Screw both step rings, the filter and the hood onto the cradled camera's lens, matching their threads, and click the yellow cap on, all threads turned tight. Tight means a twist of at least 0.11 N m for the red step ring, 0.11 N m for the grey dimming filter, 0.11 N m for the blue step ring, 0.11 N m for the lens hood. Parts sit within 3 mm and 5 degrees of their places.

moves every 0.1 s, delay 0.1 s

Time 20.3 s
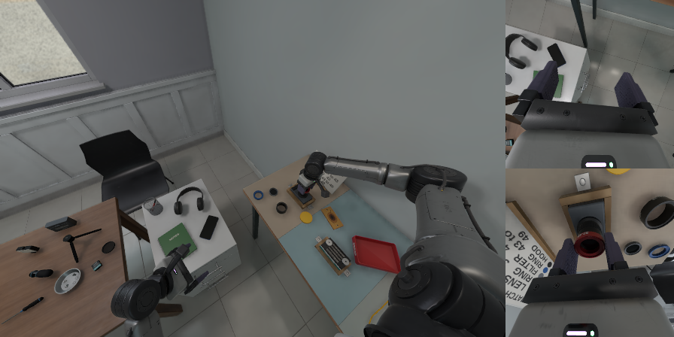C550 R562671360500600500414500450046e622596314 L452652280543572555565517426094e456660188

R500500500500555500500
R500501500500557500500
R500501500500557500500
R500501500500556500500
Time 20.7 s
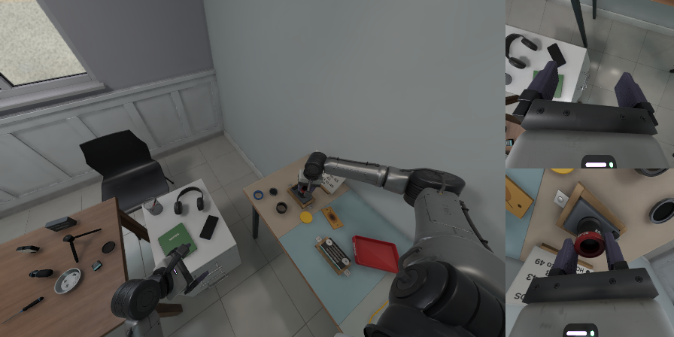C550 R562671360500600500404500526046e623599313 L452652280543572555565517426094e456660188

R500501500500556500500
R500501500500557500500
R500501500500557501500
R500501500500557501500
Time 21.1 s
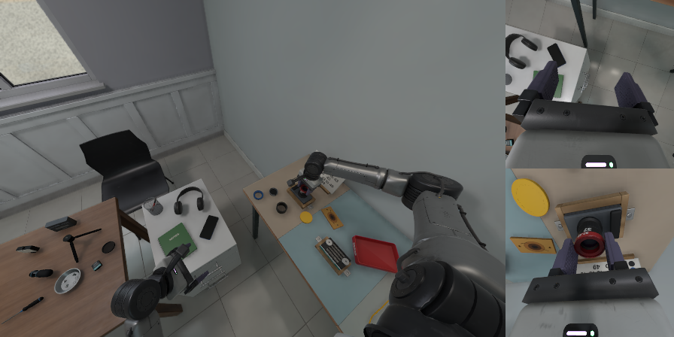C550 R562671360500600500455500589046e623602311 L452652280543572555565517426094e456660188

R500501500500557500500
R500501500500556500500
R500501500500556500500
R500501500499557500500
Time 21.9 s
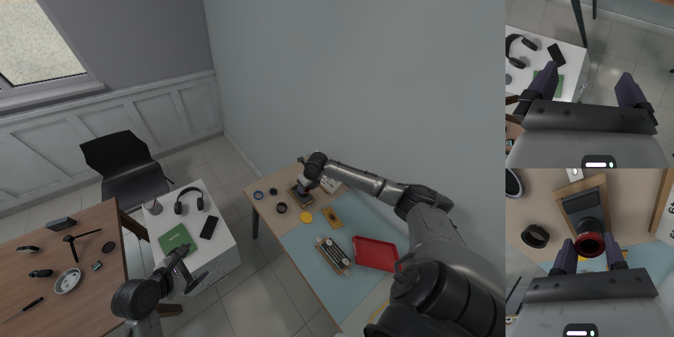C550 R562671360500600500594500535046e622611307 L452652280543572555565517426094e456660188

R500500500500557500500
R500500500500557500500
R500500501500556500500
R500500501500557500500
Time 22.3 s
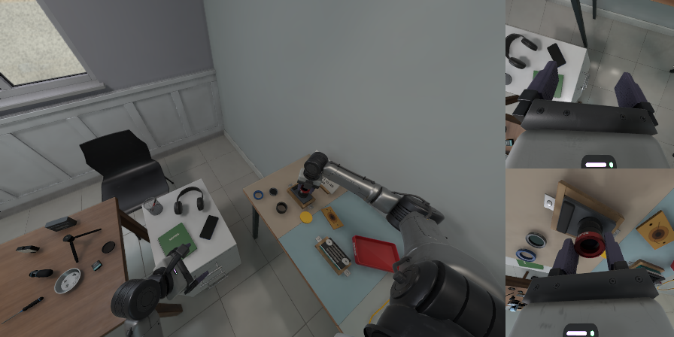C550 R562671360500600500589500454046e619620303 L452652280543572555565517426094e456660188

R500500501500557500500
R500500500500556500500
R500501500500556500500
R500501500500556500500
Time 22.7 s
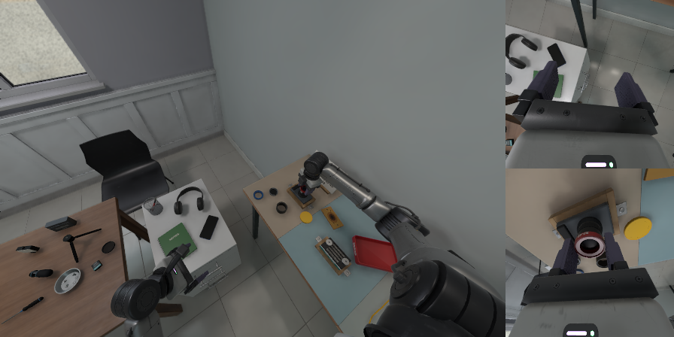C550 R562671360500600500526500403046e614630298 L452652280543572555565517426094e456660188

R500500500500557500500
R500501500500553500500
R500501500500533500500
R500500500500512500500
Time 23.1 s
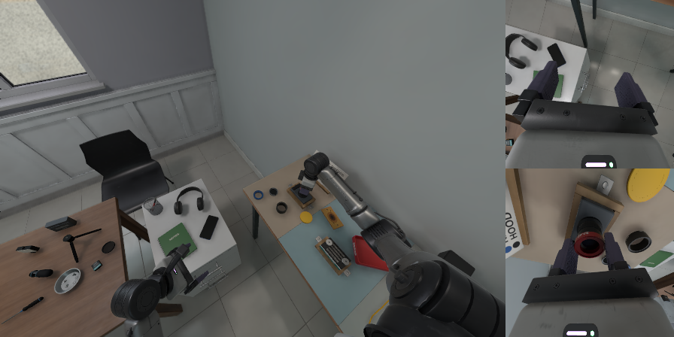C550 R561671360499600500450500413046e605640293 L452652280543572555565517426094e456660188

hold
hold
R501500500500500500507
hold
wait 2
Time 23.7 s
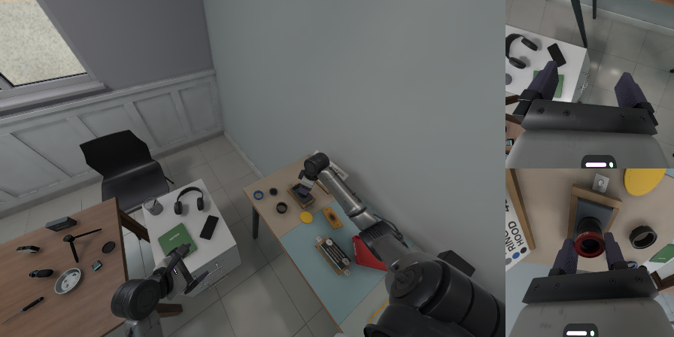C550 R562671360499600500446500416045e603642292 L452652280543572555565517426094e456660188

hold
hold
R499500500500496500500
R499500500500476499500
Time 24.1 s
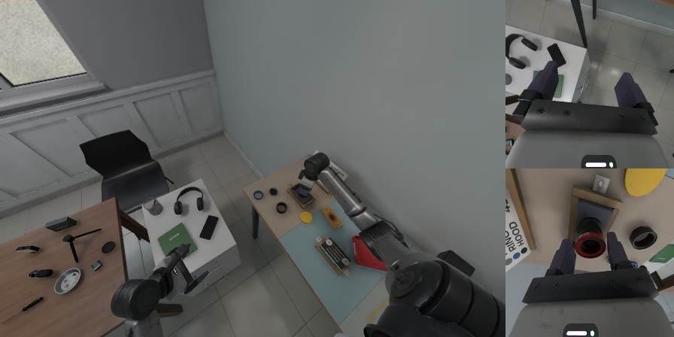C550 R562671360499600500446500416052e603642292 L452652280543572555565517426094e456660188

R500500501500456499500e521479510
R501500501500446500500
R501500500500444501500
R499500500500443501500
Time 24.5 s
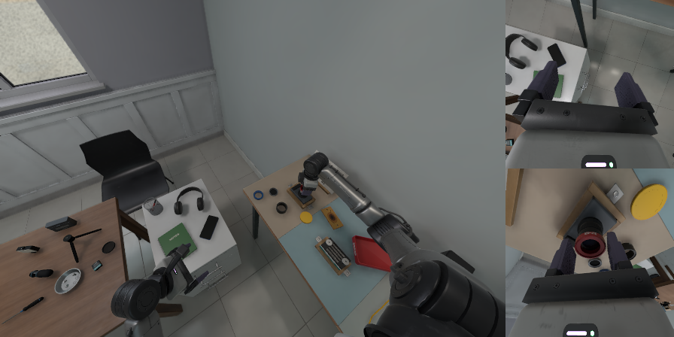C550 R562671361501600500497500400052e610635295 L452652280543572555565517426094e456660188

R499499500500443500500
R500499500500444500500
R500500500500444500500
R500500500500443500500
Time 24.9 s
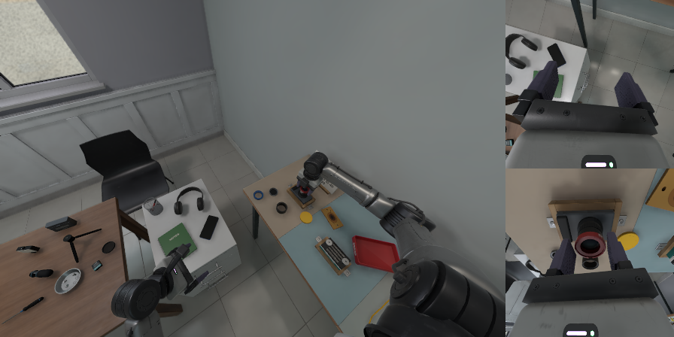C550 R562671360500600500573500431052e617625300 L452652280543572555565517426094e456660188

R500499500500443500500
R500499500500444501500
R500500500500444500500
R500501500500443500500
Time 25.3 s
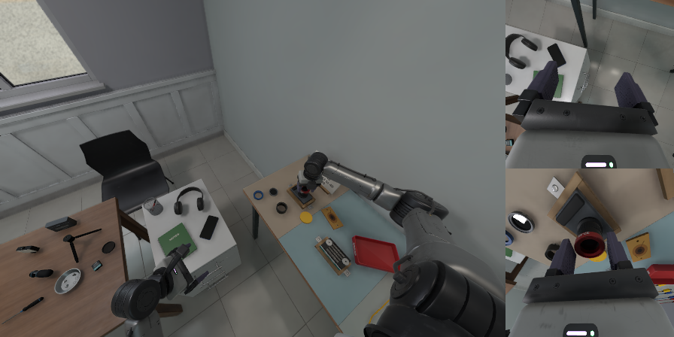C550 R562671360500600500600500508052e621615305 L452652280543572555565517426094e456660188

R500500500500444500500
R500499500500444500500
R500500500500443500500
R500500500500443500500
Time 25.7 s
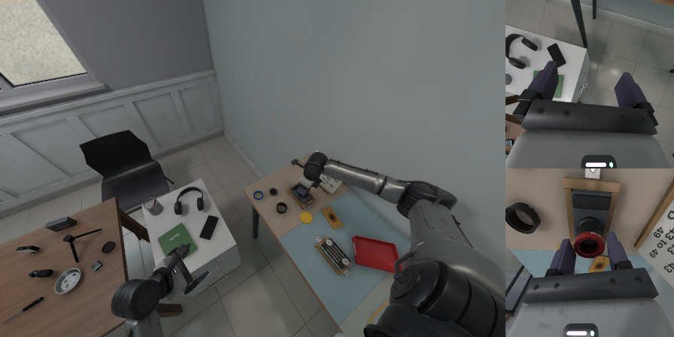C550 R562671360500600500561500579052e622608308 L452652280543572555565517426094e456660188

R500500500500443500500
R500500500500444500500
R500500500500444500500
R500499500500443500500
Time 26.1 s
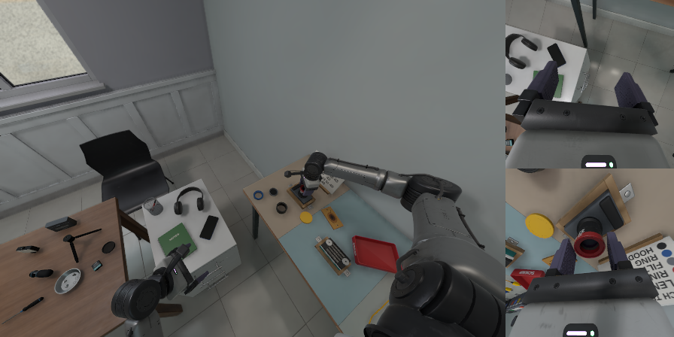C550 R562671360500600500482500598052e623603311 L452652280543572555565517426094e456660188

R500500500500443500500
R500500500500444500500
R500500500500443500500
R500500500500443501500
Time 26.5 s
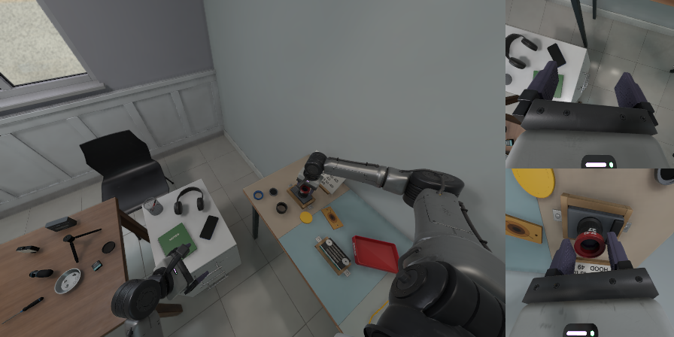C550 R562671360500600500415500552052e623599313 L452652280543572555565517426094e456660188

R500500500500443501500
R500500500501444500500
R500499500501448500500
R500500500500467500500
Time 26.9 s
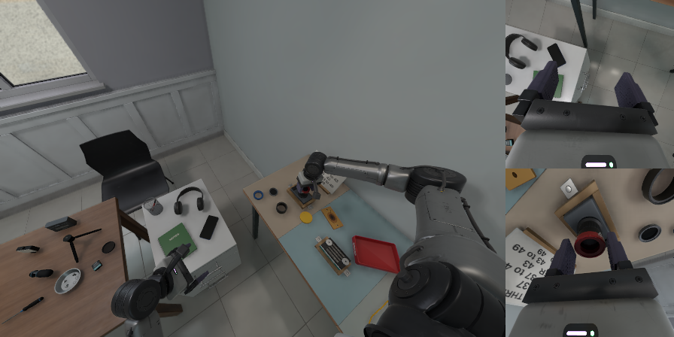C550 R562671360500600500404500471052e623596314 L452652280543572555565517426094e456660188

R500500500500487500500
hold
R500500500500500500497
hold
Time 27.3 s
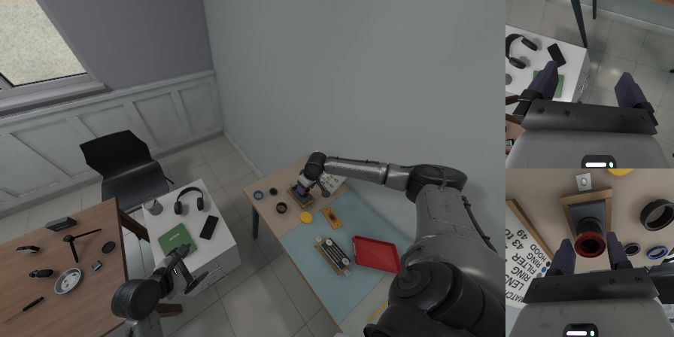C550 R562671360500600500417500444052e623596314 L452652280543572555565517426094e456660188

hold
R500500500500501500497
hold
R500500500500500500497
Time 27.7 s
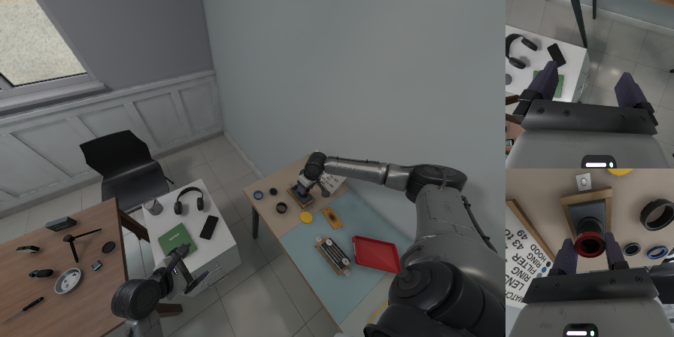C550 R562671360500600500417500444046e622596314 L452652280543572555565517426094e456660188

hold
hold
R500500500500504500500
R500500500500523500500
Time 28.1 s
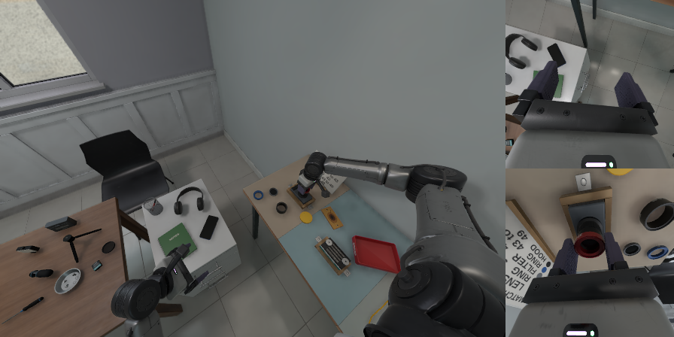C550 R562671360500600500417500444046e622596314 L452652280543572555565517426094e456660188

R500500500500544500500
R500500500500555500500e501508496
R500500500500557500500
R500501500499556500500
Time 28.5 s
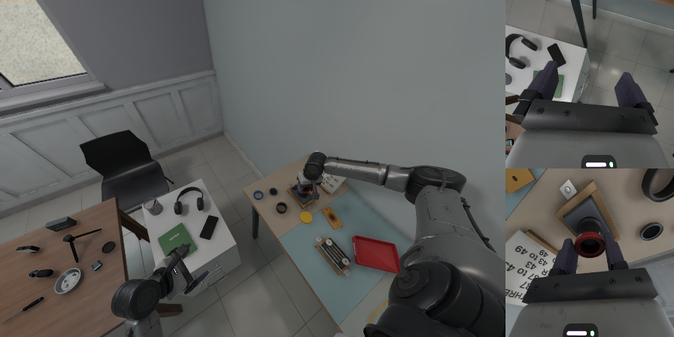C550 R562671360500600500400500495046e623598313 L452652280543572555565517426094e456660188

R500501500499556500500
R500500500500557500500
R500500500500557500500
R500500500500556500500
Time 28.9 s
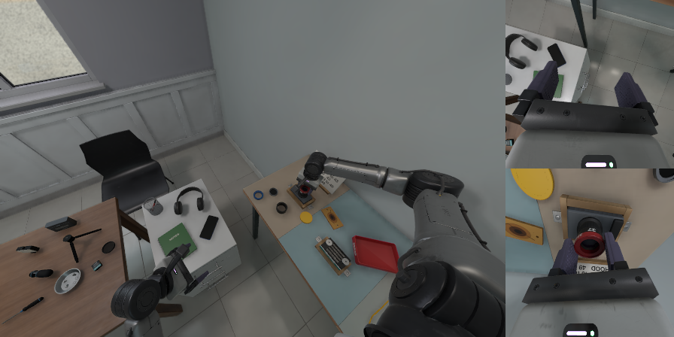C550 R561671360500600500430500571046e623600312 L452652280543572555565517426094e456660188

R500500501500557500500
R500500500500557500500
R500500500500557500500
R500500500500556500500e499515493
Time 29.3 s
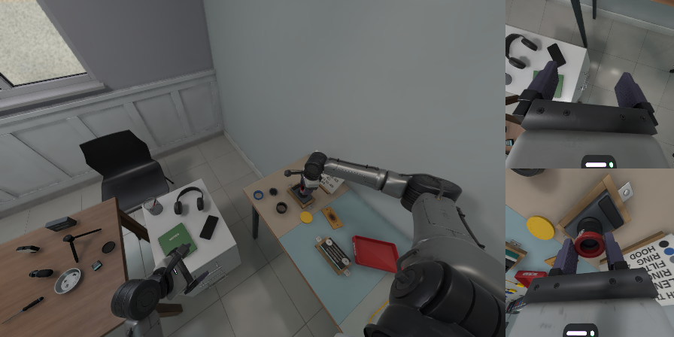C550 R562671360500600500506500600046e623603310 L452652280543572555565517426094e456660188

R500500500500556500500
R500500500500557500500
R500500501500557500500
R500500501500557500500
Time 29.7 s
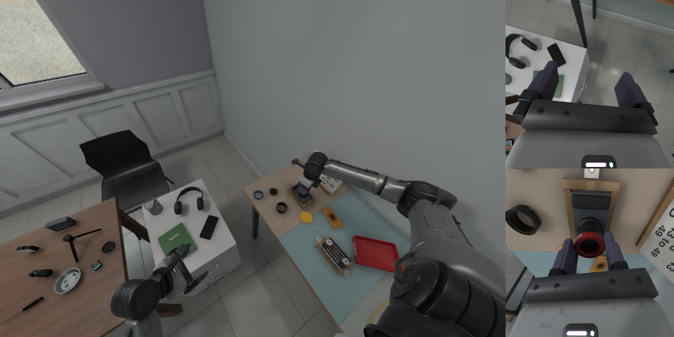C550 R562671360500600500578500563046e622609308 L452652280543572555565517426094e456660188

R500500500499556500500
R500500500500556500500
R500500500500556500500
R500500500500557500500
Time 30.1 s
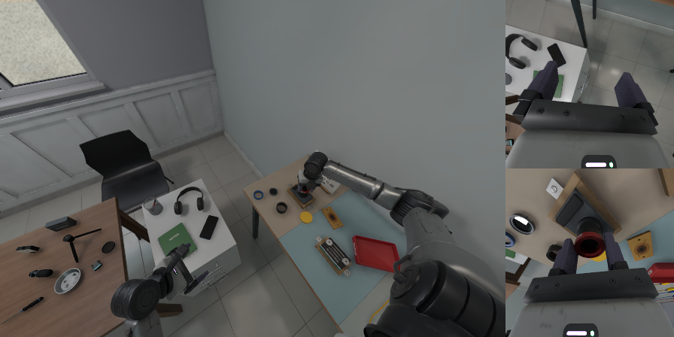C550 R562671360500600500599500484046e620617304 L452652280543572555565517426094e456660188

R500500501500557500500
R500500501500557500500
R500500500500557500500
R500501500500556500500
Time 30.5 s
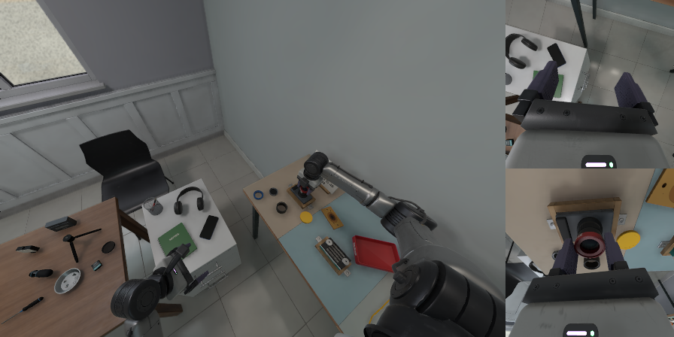C550 R562671360500600500554500416046e616626300 L452652280543572555565517426094e456660188

R500501500500556500500
R500500500500557500500
R500500500500553500500
R500500500500533500500
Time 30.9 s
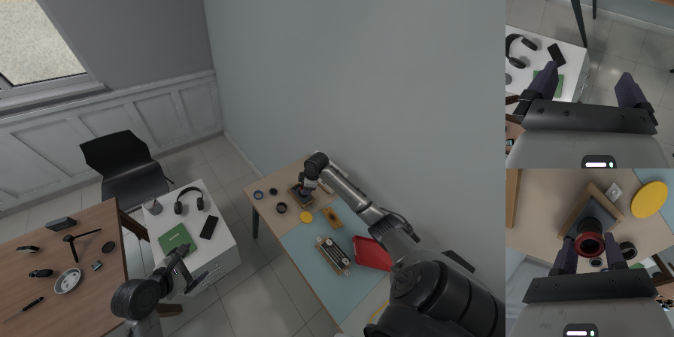C550 R562671360500600500473500404046e608637294 L452652280543572555565517426094e456660188

hold
hold
R500500500500500500500
hold
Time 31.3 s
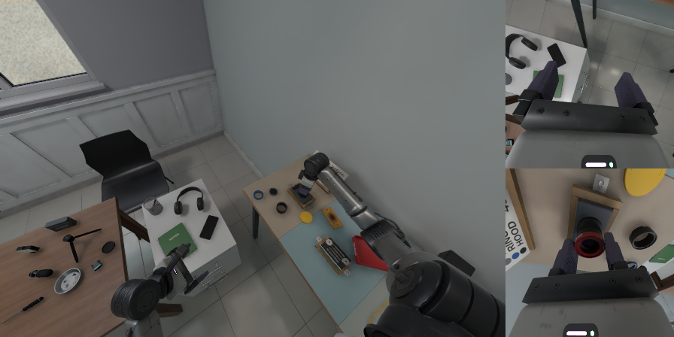C550 R561671360500600500446500416045e604641292 L452652280543572555565517426094e456660188

hold
R500500501500500500507
hold
hold
R501500500
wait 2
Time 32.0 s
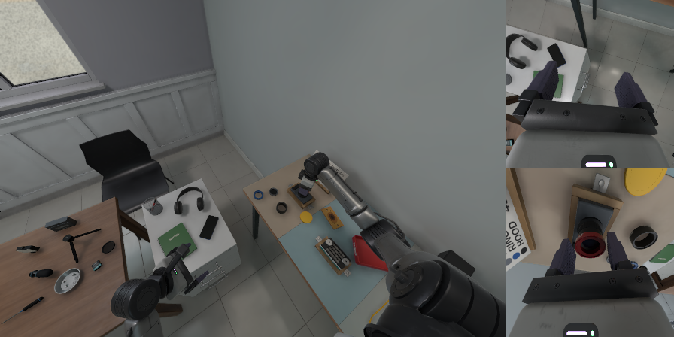C550 R562671360500600500446500416052e604641292 L452652280543572555565517426094e456660188

R499500500500496500500
R499500500500476500500
R500500500500456500500e520479510
R501500500500446500500
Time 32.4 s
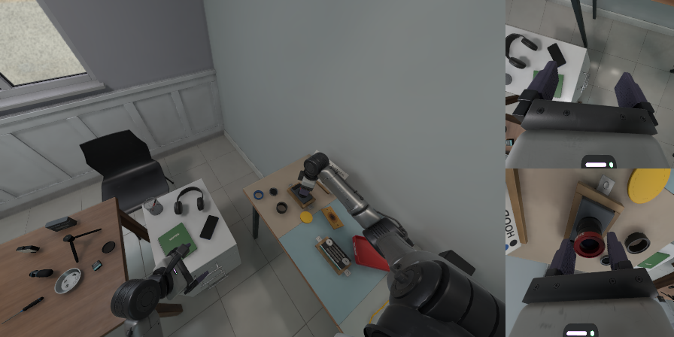C550 R561671360500600500467500405052e606639293 L452652280543572555565517426094e456660188

R501500501500443500500
R500500500500443500500
R500499500500444500500
R500499500500444500500
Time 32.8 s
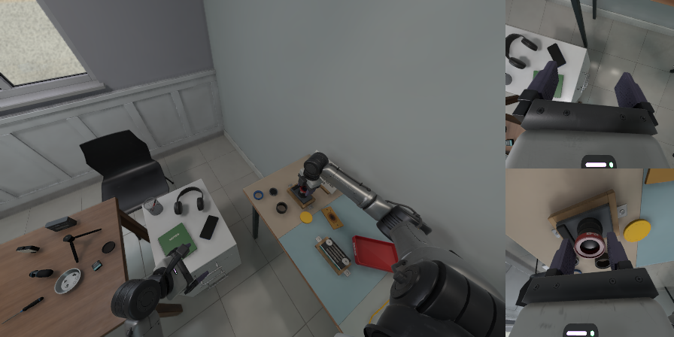C550 R562671360500600500548500412052e614629298 L452652280543572555565517426094e456660188

R500500500500443501500
R500500500500443501500
R500500500500444500500
R500500500500444500500
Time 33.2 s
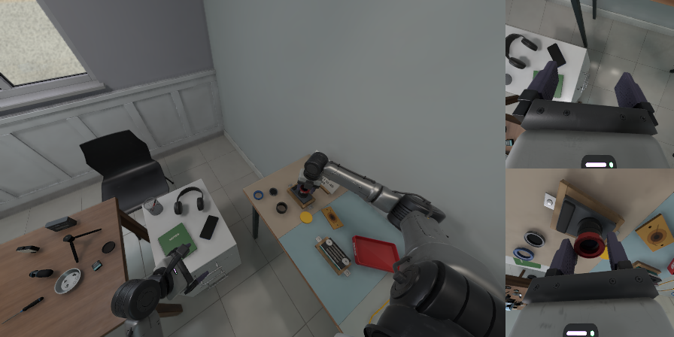C550 R562671360500600500597500477052e619619303 L452652280543572555565517426094e456660188

R500500500500443500500
R500499500500443500500
R500499500500444500500
R499500500500444501500
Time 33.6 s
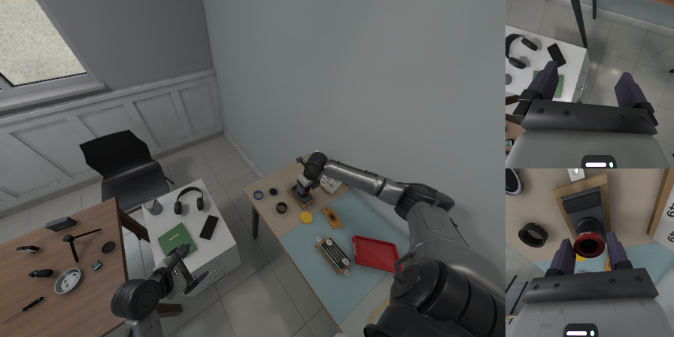C550 R562671360500600500582500557052e622611307 L452652280543572555565517426094e456660188

R500500500500443501500
R500500500500443500500
R500500500501444500500
R500500500501444500500
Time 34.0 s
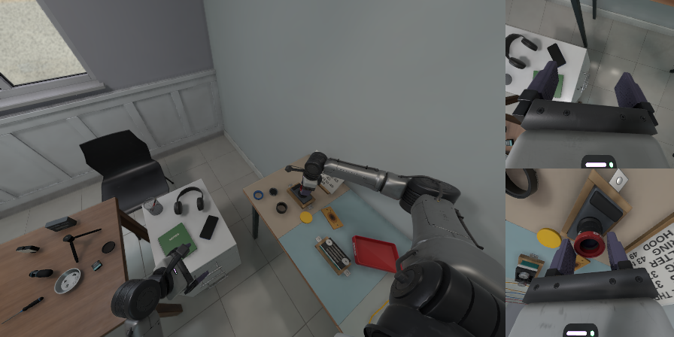C550 R562671360500600500513500599052e623605310 L452652280543572555565517426094e456660188

R500500500500443500500
R500499500500443500500
R500500500500444500500
R500500500500444500500
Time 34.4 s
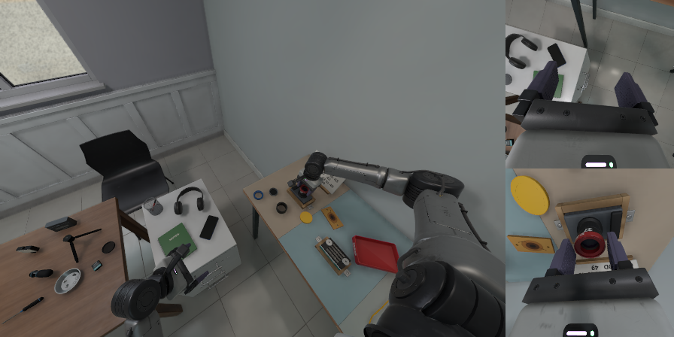C550 R562671360500600500435500576052e623600312 L452652280543572555565517426094e456660188

R500500500500443500500
R500500500500443500500
R500500500500444500500
R500500500501444500500
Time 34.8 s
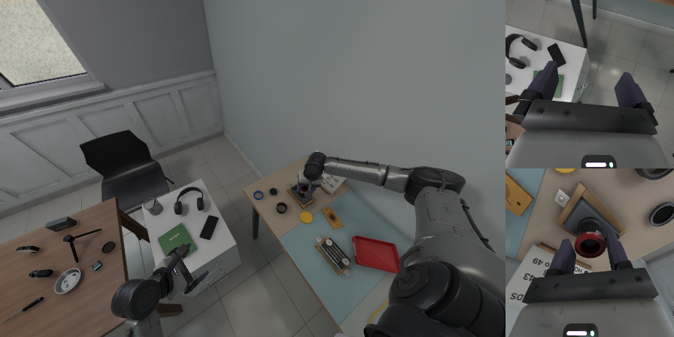C550 R562671360500600499400500502052e622598313 L452652280543572555565517426094e456660188

R500500500501447500500
R500500500500466500500
hold
hold
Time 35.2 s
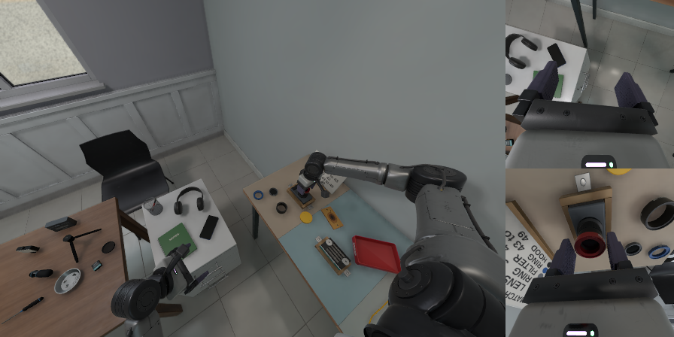C550 R562671360500600500417500445052e622596314 L452652280543572555565517426094e456660188

R500500500500500500497
hold
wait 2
R500500500500500500497
hold
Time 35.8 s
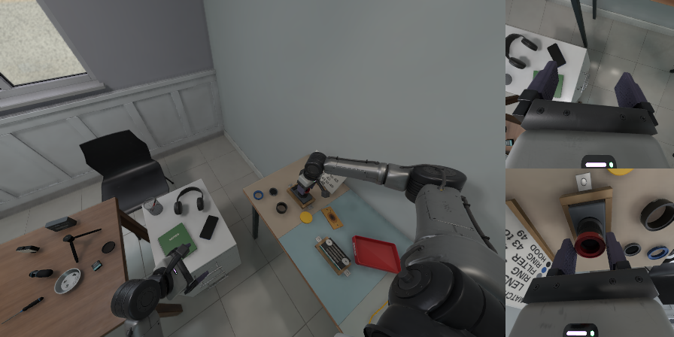C550 R562671360500600500417500444049e622596314 L452652280543572555565517426094e456660188

R500500500500500500497
hold
R500500500500503500500
R500500500500516500500
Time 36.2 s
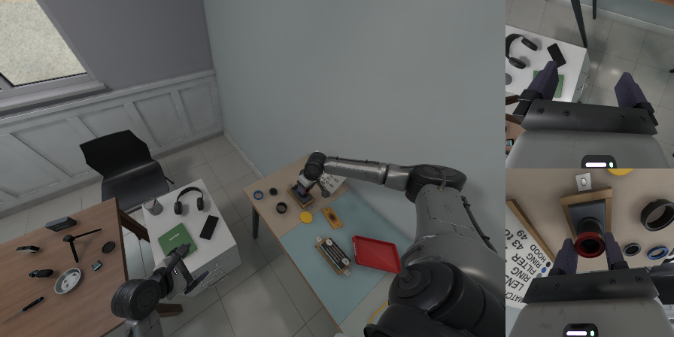C550 R562671360500600500417500444046e622596314 L452652280543572555565517426094e456660188

R500500500500531500500
R500500500500544500500
R500500500500552500500
R500500500500556500500e501508496
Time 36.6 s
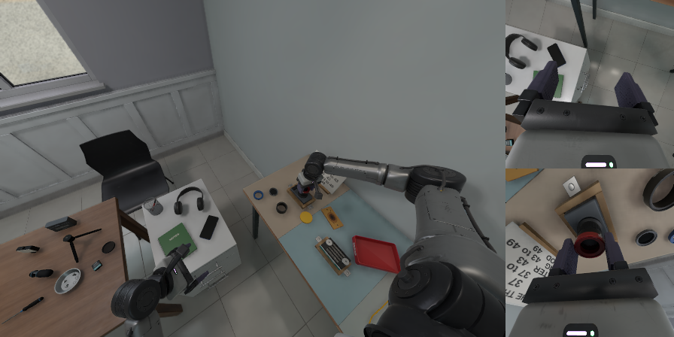C550 R562671360500600500402500482046e622597314 L452652280543572555565517426094e456660188

R500500500500557501500
R500500500500556501500
R500500500500555500500
R500500500500549500500
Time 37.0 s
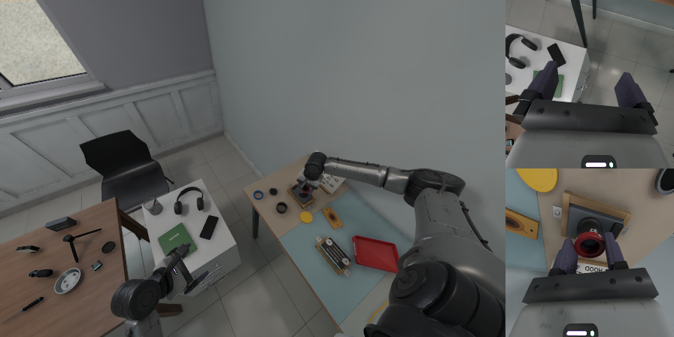C550 R562671360500600500420500560046e623599312 L452652280543572555565517426094e456660188

R500500500500540500500
R500500500500523500500
hold
hold
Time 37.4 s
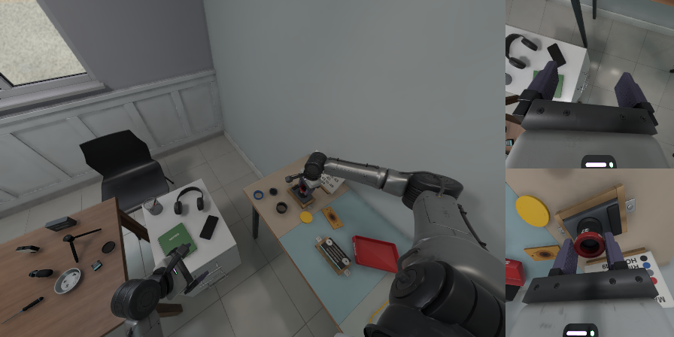C550 R562671360500600500466500594046e623601312 L452652280543572555565517426094e456660188

R500500500500500500500
R500500500500503500500
R500500500500515500500
R500500500500530500500
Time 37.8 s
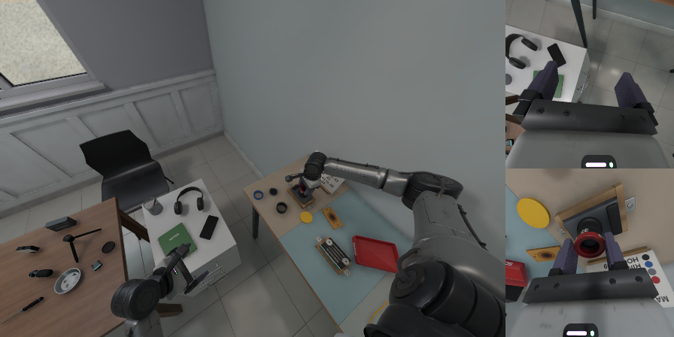C550 R562671360500600500468500595046e623601311 L452652280543572555565517426094e456660188

R500500500500544500500
R500500500500552500500
R500500501500556500500e499514493
R500500501500557500500
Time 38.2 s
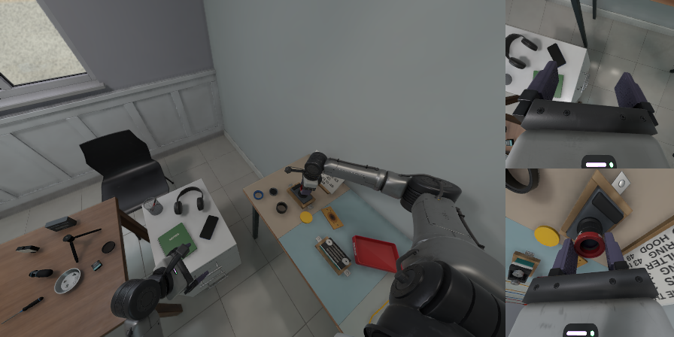C550 R562671360500600500526500597046e623604310 L452652280543572555565517426094e456660188

R501500500500557500500
R501500501500555500500
R500500501500549500500
R500501501500540500500
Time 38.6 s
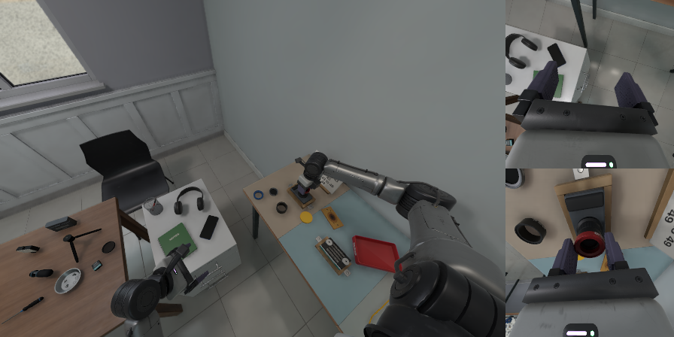C550 R562671360500600500589500546046e622610307 L452652280543572555565517426094e456660188

R501501500500524500500
R501500500500509500500
hold
R500500500
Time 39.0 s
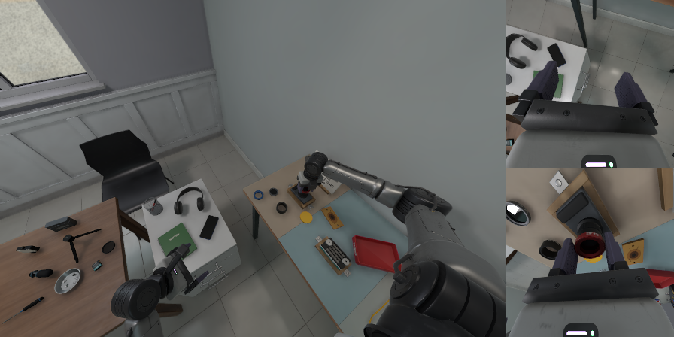C550 R562671360500600500599500510046e621613306 L452652280543572555565517426094e456660188

R500500500500500500511
hold
hold
hold
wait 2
